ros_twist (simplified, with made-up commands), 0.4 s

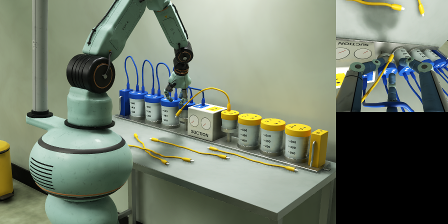R 548 95 177, 28 34 -90, 25 87 41, 39, tips 0 -27 147, 23 13 146, -24 14 147. Base. Camera -983 -1177 676, 73 63 -27, 66 -75 0

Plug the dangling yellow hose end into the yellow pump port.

twist: {linear: {x: -0.001, y: 0.000, z: -0.001}, angular: {x: 0.00, y: 0.00, z: 0.00}}
gripper: {position: 0.076}
thumb: {thumb_x: 0.000, thumb_y: -0.046, thumb_z: 0.001}
index: {index_x: 0.041, index_y: 0.021, index_z: -0.002}
middle: {middle_x: -0.052, middle_y: 0.029, middle_z: -0.004}
cmd_vel: {linear: {x: 0.000, y: 0.000}, angular: {z: 0.000}}
